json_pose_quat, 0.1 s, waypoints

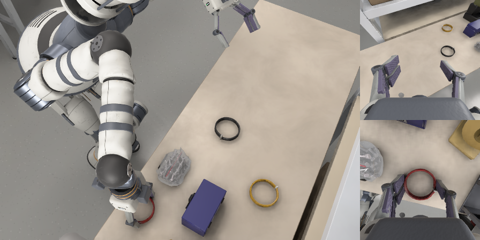R 462 -330 777, 13 5 -99, 26 -96 -1, 72. L 469 197 932, 75 -31 -58, -42 -90 -7, 94. Camera 671 -500 1616, -26 46 -85, 86 50 1
{"right": {"position": [0.462, -0.330, 0.777], "rotation": [0.016, -0.989, -0.132, -0.066], "gripper": 0.072}, "left": {"position": [0.469, 0.197, 0.932], "rotation": [0.068, 0.865, -0.210, 0.451], "gripper": 0.094}}

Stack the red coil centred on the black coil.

{"right": {"position": [0.461, -0.331, 0.788], "rotation": [0.014, -0.989, -0.132, -0.067], "gripper": 0.065}, "left": {"position": [0.469, 0.196, 0.933], "rotation": [0.067, 0.865, -0.210, 0.450]}}
